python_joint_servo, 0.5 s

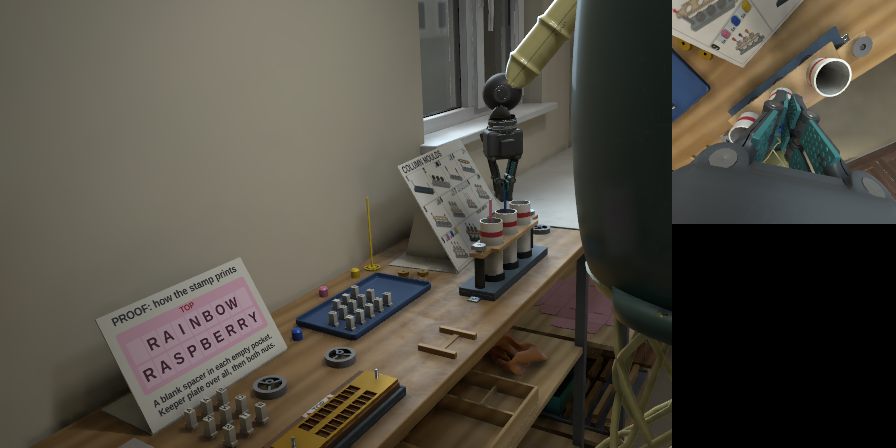R joints 129 43 15 110 110 40 -104, 664 -395 198, 0 0 -100, -60 -80 0, 5. Torso joints 803. Camera -252 756 558, 78 -56 -27, -60 -79 -8
arm.servo_j([2.253, 0.745, 0.254, 1.917, 1.913, 0.706, -1.817])
arm.gripper.move(0.005)
torso.move(0.803)

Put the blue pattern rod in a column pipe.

arm.servo_j([2.252, 0.745, 0.251, 1.919, 1.907, 0.700, -1.812])
arm.gripper.move(0.016)
